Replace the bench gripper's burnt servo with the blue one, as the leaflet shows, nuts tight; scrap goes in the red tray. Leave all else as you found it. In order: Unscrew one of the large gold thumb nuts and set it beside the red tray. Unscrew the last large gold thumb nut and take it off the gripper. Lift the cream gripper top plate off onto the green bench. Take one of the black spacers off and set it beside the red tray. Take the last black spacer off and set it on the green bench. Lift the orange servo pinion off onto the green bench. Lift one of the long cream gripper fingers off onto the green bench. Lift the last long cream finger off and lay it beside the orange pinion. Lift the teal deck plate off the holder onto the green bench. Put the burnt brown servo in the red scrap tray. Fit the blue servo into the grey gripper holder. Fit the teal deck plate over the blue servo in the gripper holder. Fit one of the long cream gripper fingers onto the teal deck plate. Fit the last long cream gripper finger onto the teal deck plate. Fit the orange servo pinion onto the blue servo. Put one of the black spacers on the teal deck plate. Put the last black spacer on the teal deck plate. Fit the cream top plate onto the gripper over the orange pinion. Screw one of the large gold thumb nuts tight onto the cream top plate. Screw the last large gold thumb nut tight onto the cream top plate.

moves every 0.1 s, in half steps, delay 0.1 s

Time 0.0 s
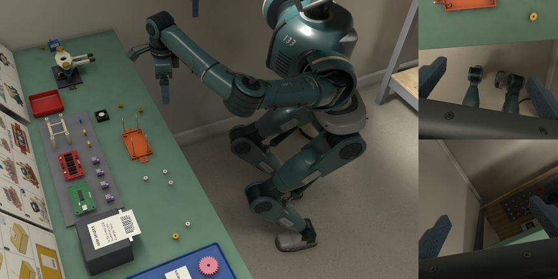C546 R483705617500600499514499401110e539649666 L464713508500600500487500599110e519675460

hold
B502500504
B508499513
B517497526
B525496539
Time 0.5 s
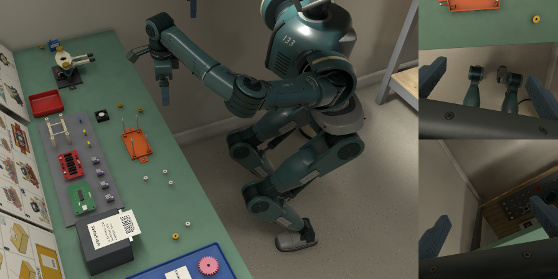C546 R479705614499600499516499401110e536649666 L464713505500600500484500599110e519675459

B532495551
B538495560
B542495567
B545495572
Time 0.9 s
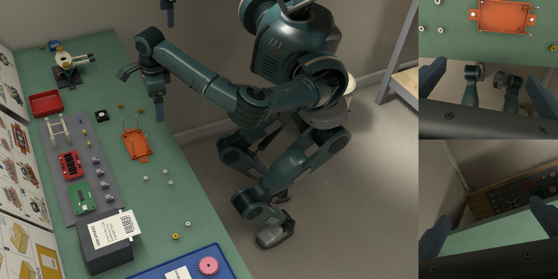C546 R457705596500600499532499405110e507649657 L459713486500600500469500595110e521675450

B546495574
B546495573
B544495570
B541495566
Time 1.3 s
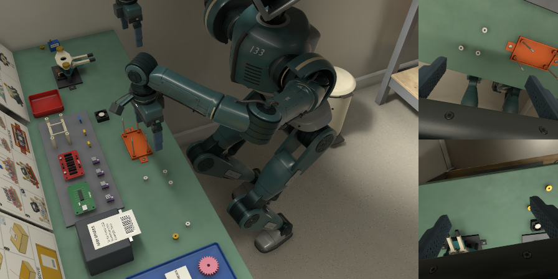C546 R431705564500600499553499415110e467649635 L458713458500600500448500585110e527675437

B536496559
B530496549
B523497537
B516498525
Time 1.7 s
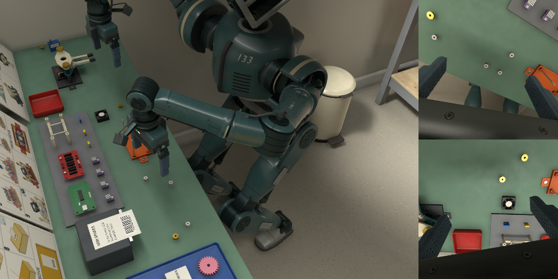C546 R417705537500600499566499425110e439649612 L462713437500600500434500575110e534675427

B507499512
hold
hold
hold
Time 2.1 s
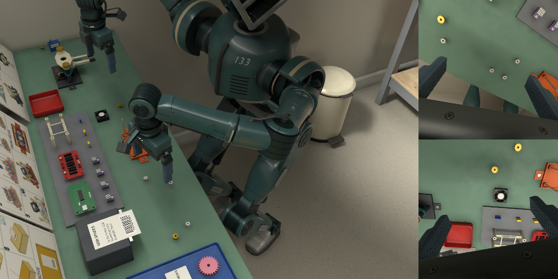C546 R415705532500600499569499427110e432649605 L463713433500600500432500573110e536675425

hold
hold
R497478503500512500500
R493460504500528500460
R487472510500554500460
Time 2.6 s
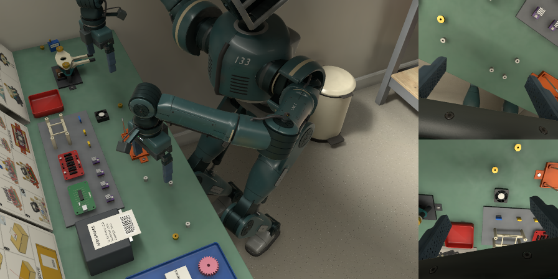C546 R415703532500600499566499425110e433648605 L463713433500600500432500573110e536675425

R481496515500578500460
R477508516500590500460
R477508516500590503460e504500507
R478508518500592503460e503502509
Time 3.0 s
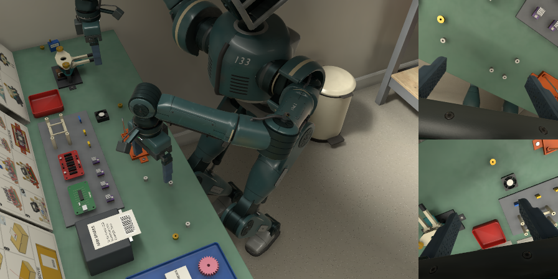C546 R411700535500600499519499402077e436645605 L463713433500600500432500573110e536675425

R478510518500592500463e501502507
R477510516500592500500e500502506
R477510516501590501500e503500503
R478510518500590503500e500504506
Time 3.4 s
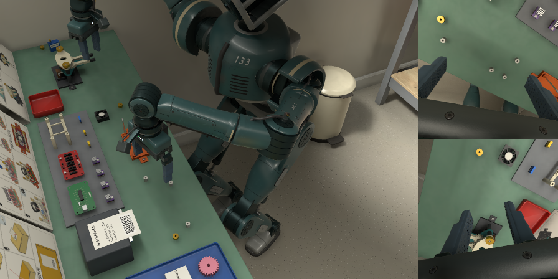C546 R407702538500600499458499409045e436646607 L463713433500600500432500573110e536675425

R480508516500592503500e501500504
R478508515499590501500e498504504
R477510516500590500500e500504503
R478510518500592500500e501502501
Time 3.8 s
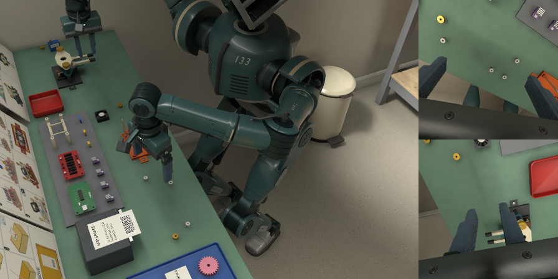C546 R402704542499600500410499456031e436646608 L463713433500600500432500573110e536675425

R480508516500592503500e498504504
R478508518500592503500
R478510518500592500500e500498500
R478508515499592501500e497502500
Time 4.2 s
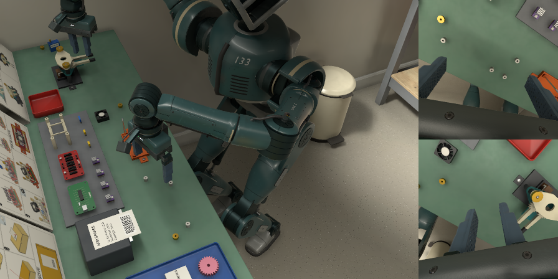C546 R396706546499600501406499533031e436646608 L463713433500600500432500573110e536675425

R477510516500590503500e500500497
R478510518501590501500e497504500
R480508516500590500500e499500499
R478508515499592501500e496502501
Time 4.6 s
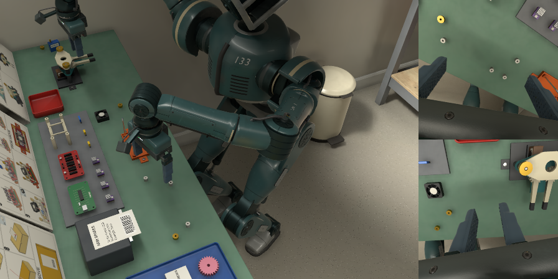C546 R392708549500600501448499586031e436647608 L463713433500600500432500573110e536675425

R478508515500592503500e497502500
R478510518500592503500e499502499
R480510516499590501500e497504500
R480508516499590501500e497500497
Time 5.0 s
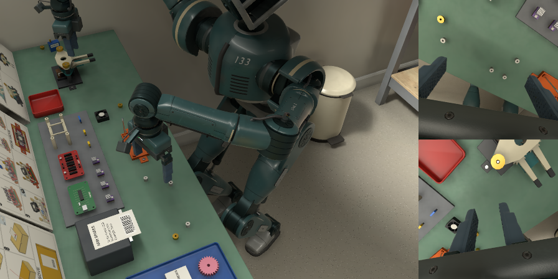C546 R387710552500600501508499600031e436647608 L463713433500600500432500573110e536675425

R477510516500592500500e493504498
R478510515500590500500e496502496
R477510516500592503500e500496492
R478508518500592503500e497502497
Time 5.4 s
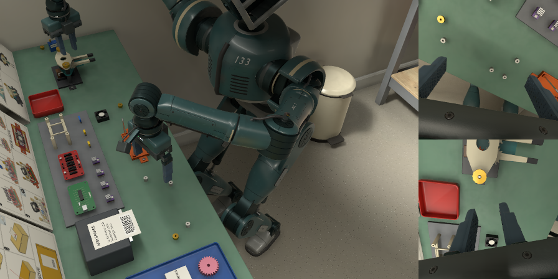C546 R382713556501600500575499566031e435648608 L463713433500600500432500573110e536675425

R480508516499592501500e496500496
R478514518500592500500e492506497
R478522515501588501500e490508498
R484544512500566503500
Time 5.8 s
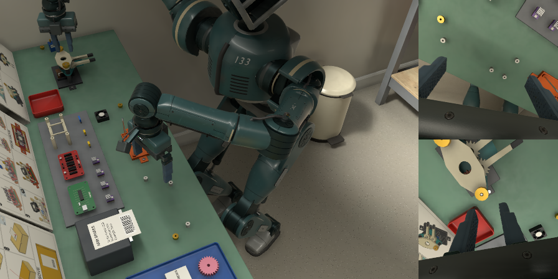C546 R377715560501600499600499501031e434648607 L463713433500600500432500573110e536675425

R491560508499540501500
R497550503500518500500
R497528500500506500500
R500512500
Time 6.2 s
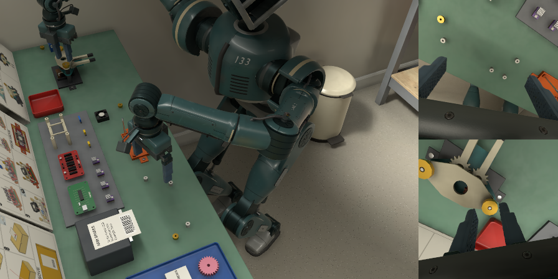C546 R375725562500600499594499467031e431650606 L463713433500600500432500573110e536675425

hold
hold
hold
R502510496
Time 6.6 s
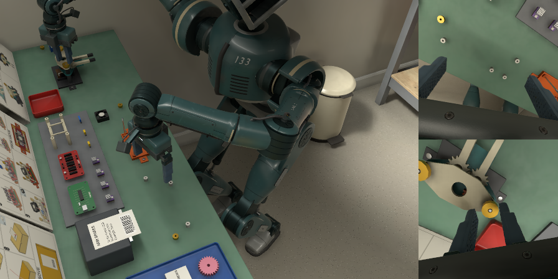C546 R375727562500600499594499466031e431650606 L463713433500600500432500573110e536675425

R502520493
R502522496
R501516499
R500510500
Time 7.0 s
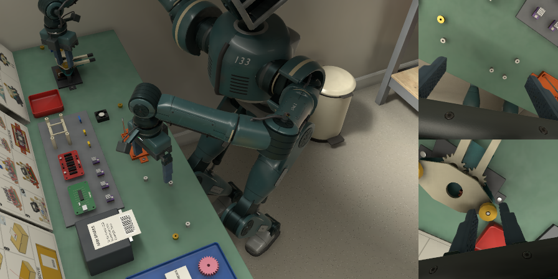C546 R375731561500600499594499466031e430651605 L463713433500600500432500573110e536675425

hold
hold
R500498500499500499481
hold
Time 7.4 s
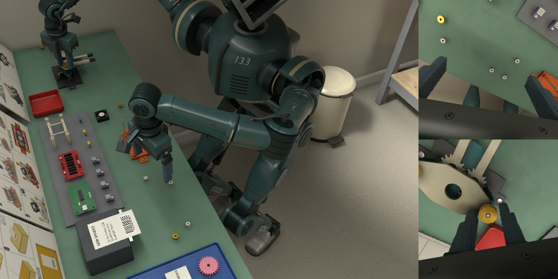C546 R375731561501600499594499466031e429651605 L463713433500600500432500573110e536675425

R500500500500500500500
hold
hold
hold
R500500500500454500500
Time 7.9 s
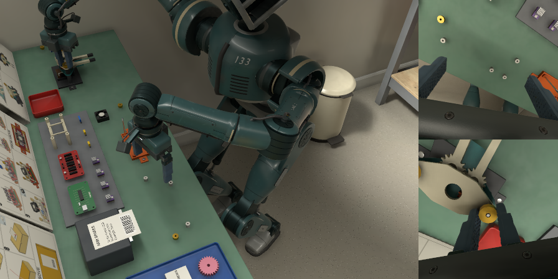C546 R375731561501600499594499466024e429652606 L463713433500600500432500573110e536675425

R500500500500408500500
R501500499500390500500
R501502499500390500500
R501502499500390500500
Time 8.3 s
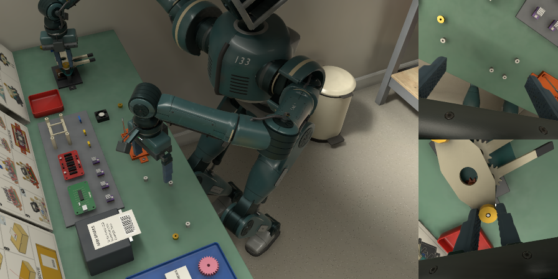C546 R375731561501600499598500520024e428656609 L463713433500600500432500573110e536675425

R501502499499390499500
R501502499499390499500e490534518
R501502499500392500500
R501502499501390499500
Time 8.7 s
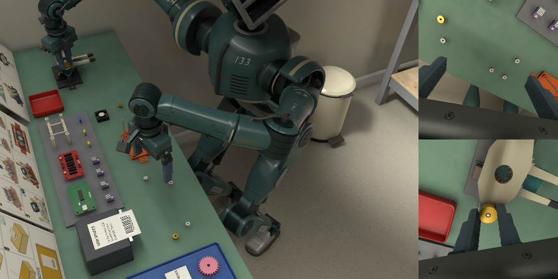C546 R375731561500600499542501591024e426662613 L463713433500600500432500573110e536675425

R500502497501390499500
R500502497500392497500
R500502497499390499500
R502502496499388499500
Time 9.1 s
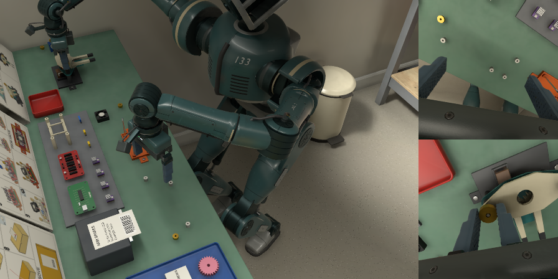C546 R375731561501600499461501592024e425667615 L463713433500600500432500573110e536675425

R502502496499390499500
R502502496499390499500
R502502496499390499500e494524508
R502502496499390499500
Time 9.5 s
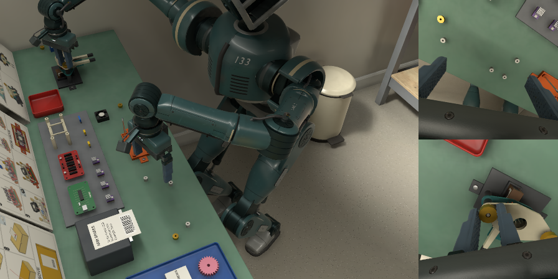C546 R375731561500600500405500533024e424670617 L463713433500600500432500573110e536675425

R502502496499392499500
R503502494499390499500
R503502494500390497500
R503502494500390497500
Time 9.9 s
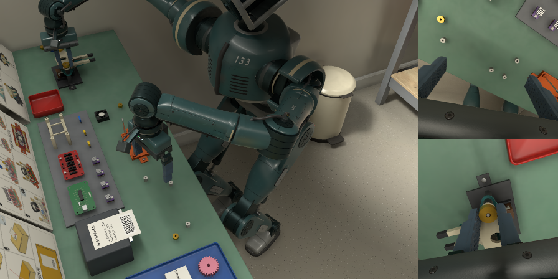C546 R375731561499600499412499452024e423674618 L463713433500600500432500573110e536675425

R503502494499390496500
R503502494499390496500
R503502494500390497500
R503502494499390499500e496512501
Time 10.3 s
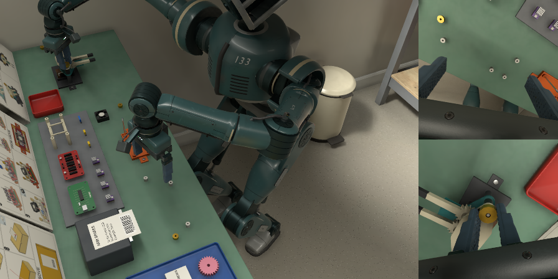C546 R375731561500600499466499406024e423675618 L463713433500600500432500573110e536675425

R503502494499398499500
R503502494500434497500
hold
R503502494499496499500
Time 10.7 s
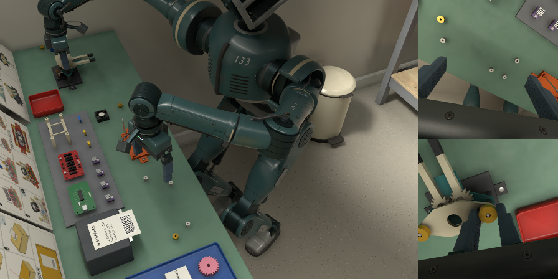C546 R375731561500600499535499406024e423677619 L463713433500600500432500573110e536675425

hold
hold
R500500500500500500500
hold
hold
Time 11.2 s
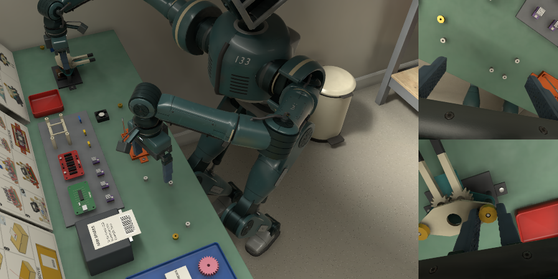C546 R375731561500600499536499407024e423677619 L463713433500600500432500573110e536675425

hold
R501500499500500500510
R500500500500500500507
R500500500
hold
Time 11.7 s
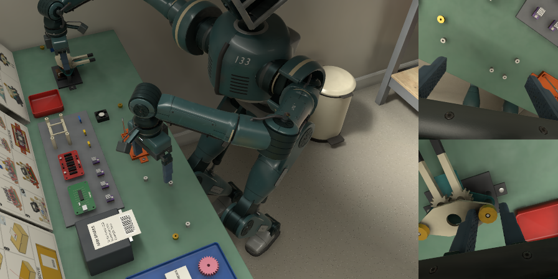C546 R375731561500600499536499407031e423677619 L463713433500600500432500573110e536675425

R500500500500504500500
R501500499500540500500
R503502497500584500500
R503502497500606500500
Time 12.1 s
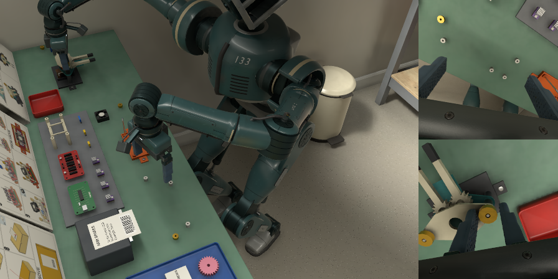C546 R375731561501600499515499401031e423676619 L463713433500600500432500573110e536675425

R501500499500610500500
R500500500500612500500e500498500
R500500500500610500500
R499502501500612500500
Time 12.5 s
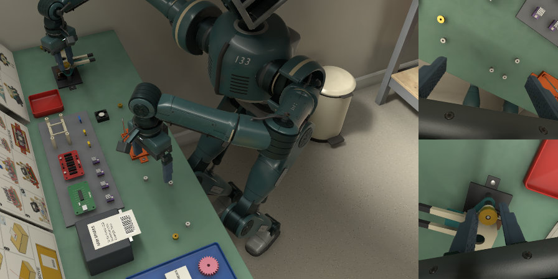C546 R375731561501600499445500417031e423674618 L463713433500600500432500573110e536675425

R500500500501612501500
R500498500501612501500
R500500500500612500500
R500500500500612500500e503492497
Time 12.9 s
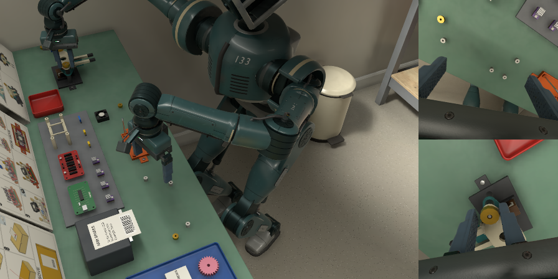C546 R375731561501600499400501497031e424672617 L463713433500600500432500573110e536675425

R500498500501610501500
R500500500501612501500
R500500500500610500500
R499500501500610500500e503488497
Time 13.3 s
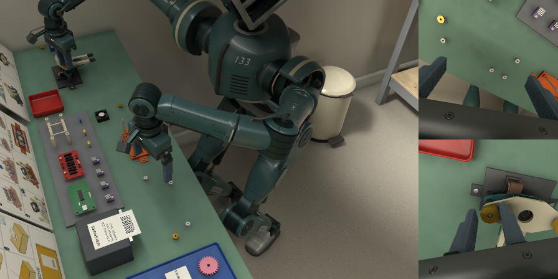C546 R375731561501600499424501565031e424669616 L463713433500600500432500573110e536675425

R499500501501610501500
R500500500501612501500
R500498500500612500500
R500500500500610500500
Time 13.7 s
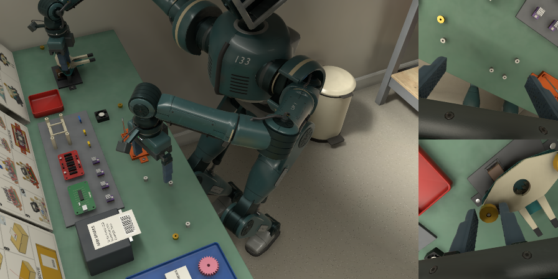C546 R375731561501600499509501600031e425665615 L463713433500600500432500573110e536675425

R500500500500612500500
R500500500501612501500
R499498501501610501500e507478487
R500498503500612500500
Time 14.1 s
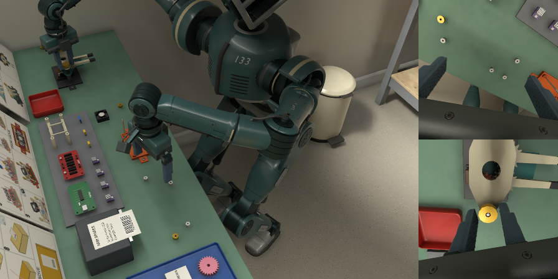C546 R375731561501600499580500560031e427659612 L463713433500600500432500573110e536675425

R500500500499612501500
R500500500500612500500
R500500500500608500481
R500500500500572500500
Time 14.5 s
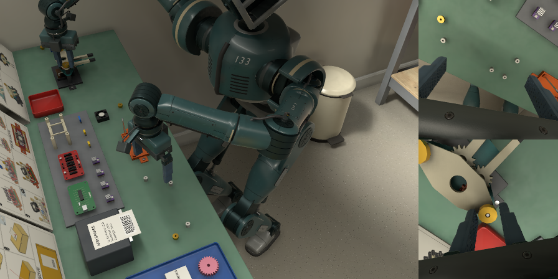C546 R375731561501600499598499480031e429654608 L463713433500600500432500573110e536675425

R500500500500528500500
R501500501500506500500
R501500501500498500500
R500500500500462500500
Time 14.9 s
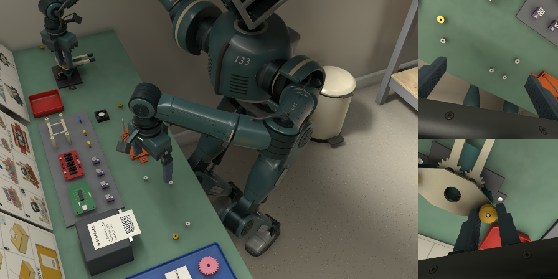C546 R375731561500600499591499458024e430651605 L463713433500600500432500573110e536675425

R501500499501416499500
R501500499501392499500
R501500499499388499500
R503500500499390499500
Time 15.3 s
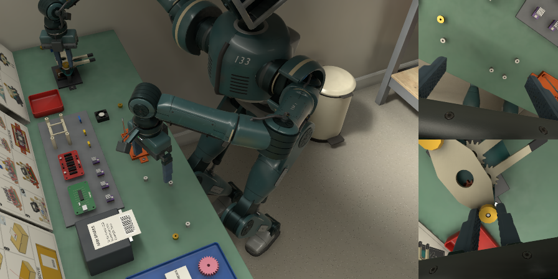C546 R375731561500600499598500520024e428655608 L463713433500600500432500573110e536675425

R501500499499390499500e490534521
R501500499500388497500
R501500499501388499500
R501502499500390500500
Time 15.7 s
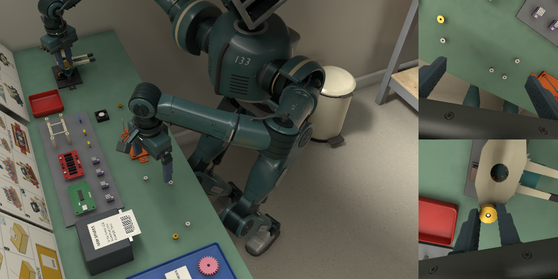C546 R375731561500600499559501580024e427661613 L463713433500600500432500573110e536675425

R501502499499388499500
R503502497500388497500
R503502497500390497500
R503502497499388499500
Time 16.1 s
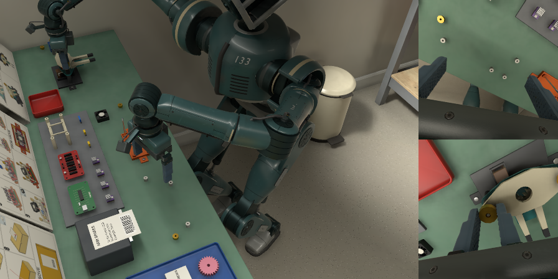C546 R375731561500600499469501595024e425666615 L463713433500600500432500573110e536675425

R503502497499388499500e494524508
R503502497499388499500
R503502497499388499500
R503502497499388499500
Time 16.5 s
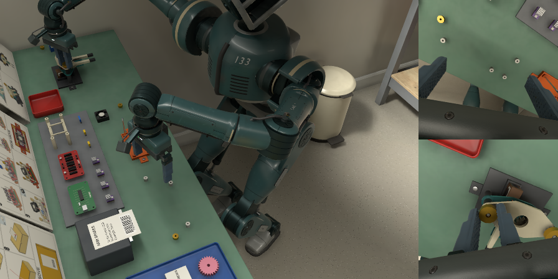C546 R375731561500600499409501540024e424670617 L463713433500600500432500573110e536675425

R503502497500388497500
R503502497500388497500
R503502497499388499500
R503502497499386499500
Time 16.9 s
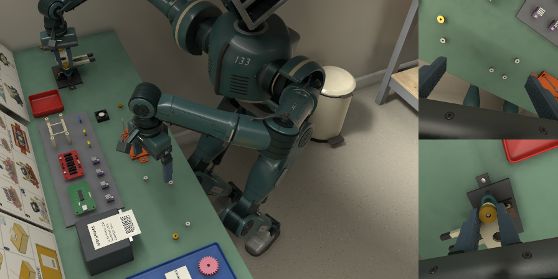C546 R375731561500600499409499459024e424673618 L463713433500600500432500573110e536675425

R504502496500388497500e496512501
R504502496500390497500
R504502496500388497500
R504502496500388497500
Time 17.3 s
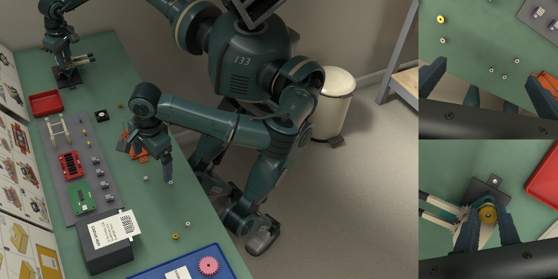C546 R375731561500600499471499404024e423675619 L463713433500600500432500573110e536675425

R504502496500392497500
R504502496500426497500
R504502496500470497500
hold
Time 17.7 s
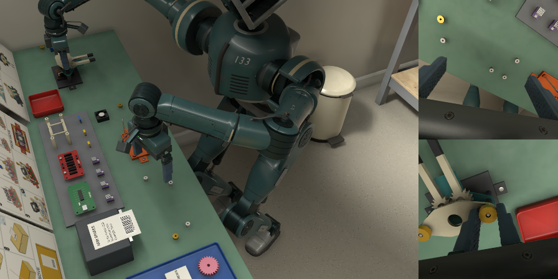C546 R375731561500600499534499406024e423676619 L463713433500600500432500573110e536675425

hold
R500500500500500500500
hold
hold
hold
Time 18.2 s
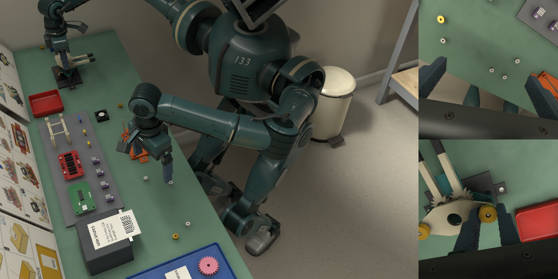C546 R375731561500600499535499407024e423676619 L463713433500600500432500573110e536675425

R501500499500500500510
R501500499500500500507
hold
hold
hold
